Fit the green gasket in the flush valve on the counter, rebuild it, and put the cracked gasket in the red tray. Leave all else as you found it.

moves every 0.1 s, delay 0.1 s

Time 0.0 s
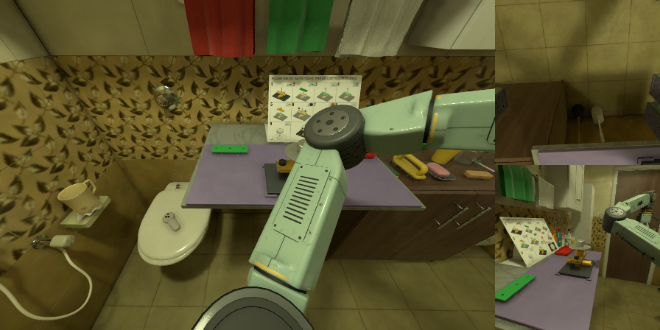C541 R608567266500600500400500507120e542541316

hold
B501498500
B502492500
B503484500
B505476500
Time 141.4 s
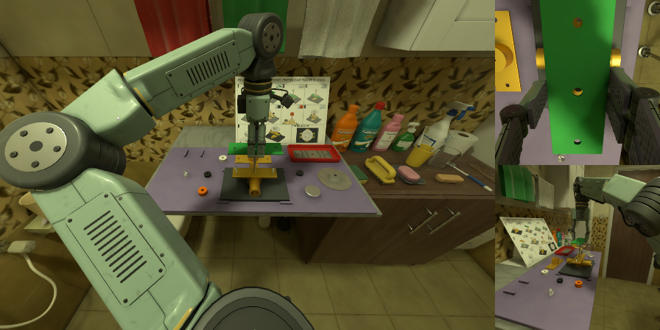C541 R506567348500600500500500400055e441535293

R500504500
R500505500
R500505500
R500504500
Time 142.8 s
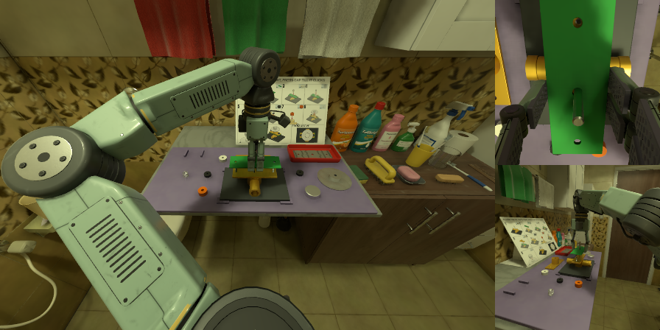C541 R506581348500600500500500400055e437542294

R500511500
R500511500
R500512500
R500511500
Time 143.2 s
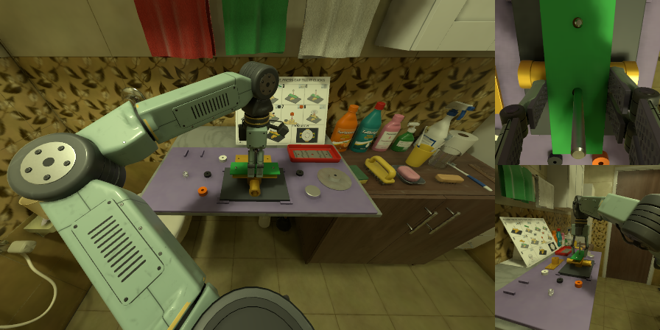C541 R506587348500600500500500400055e436544294

R500506500
hold
R499501500
hold
R500501500500501500513
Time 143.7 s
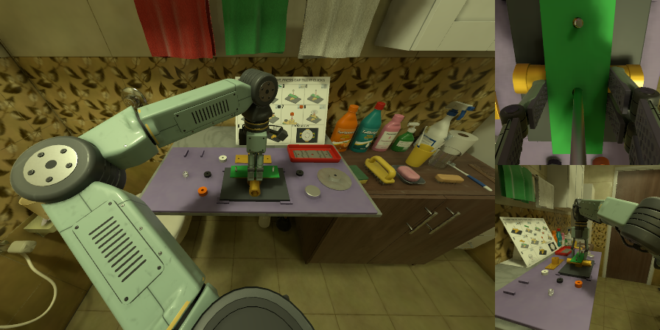C541 R506589348500600500500500400055e435545294

R500501500
R500501500500500500500
hold
hold
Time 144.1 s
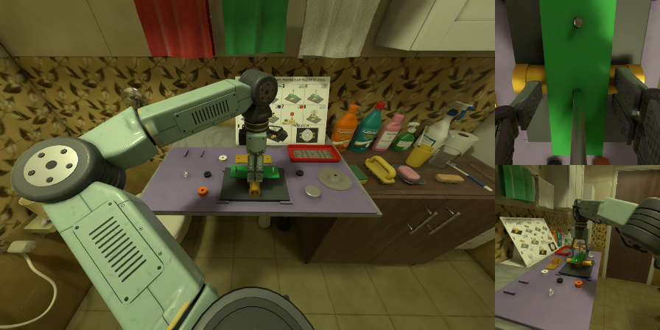C541 R506589348500600500500500400068e435545294

hold
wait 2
R500487500
R500474500
R500461500
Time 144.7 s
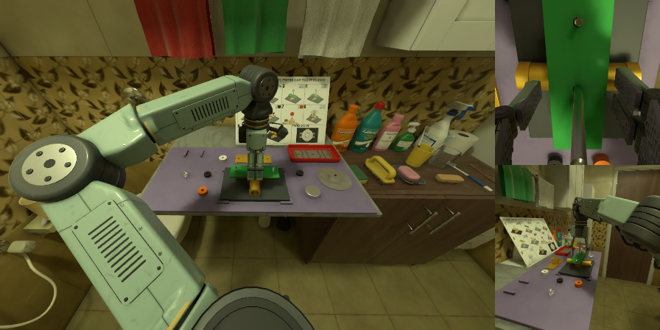C541 R506584348500600500500500400068e436543294

R500454500
R500454500
R499457502
R494470507
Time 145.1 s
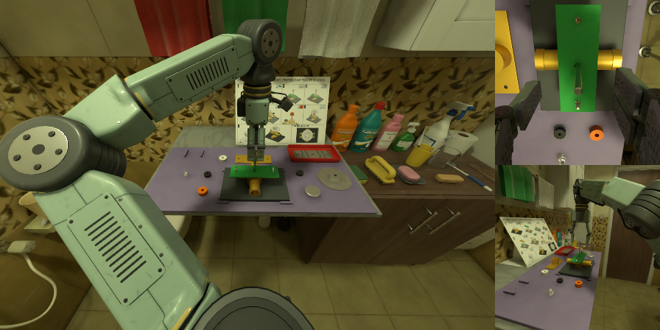C541 R506564349500600500500500400068e441535294

R487483514
R478493525
R471498532
R468501535
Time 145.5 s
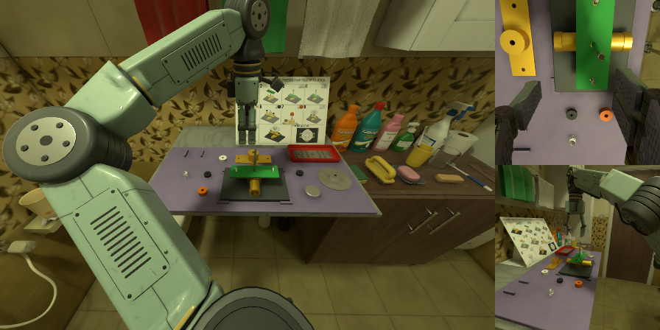C541 R499559356500600500500500400068e443534295

R465504537
R467510537
R469518535
R473528529
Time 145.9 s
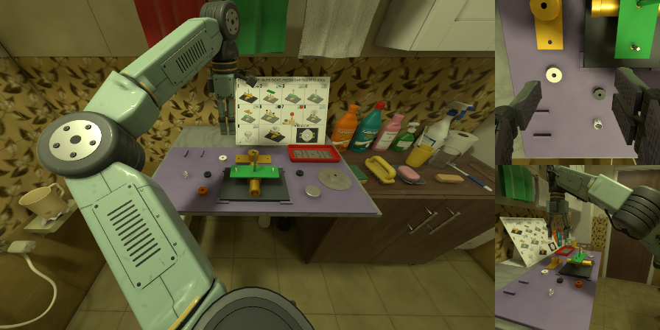C541 R482563374501600499500499400068e445539301

R477536524
R485543517
R491546511
R496538505
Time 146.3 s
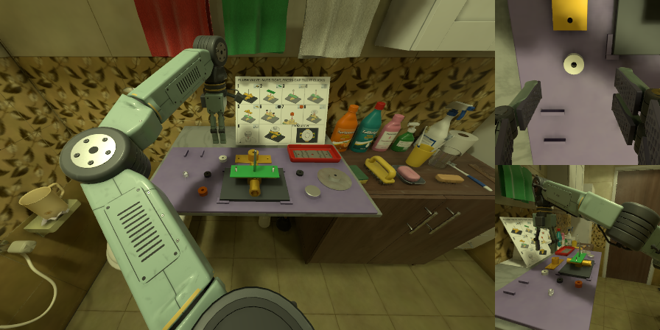C541 R475581382500600499499499400068e441548303

R499526501
R500513500
hold
hold
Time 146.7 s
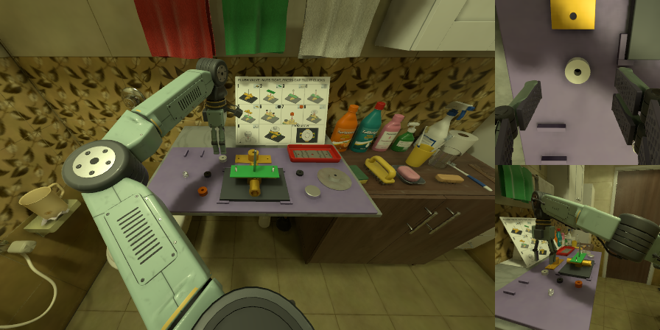C541 R475588382500600500500500400068e439552303

hold
R501511500500500500484
R501522500
R500527500
R499527500
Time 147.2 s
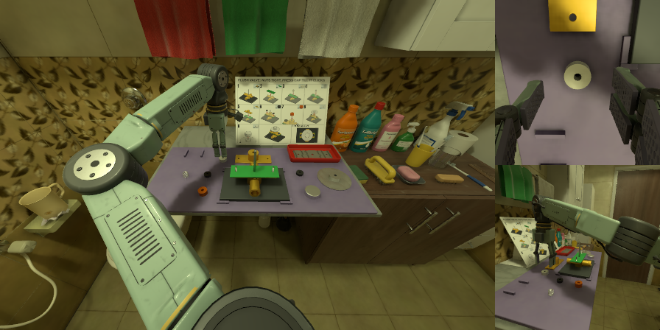C541 R475594382500600500500500400057e437556303

R500520499
R500514499
R500506500
hold
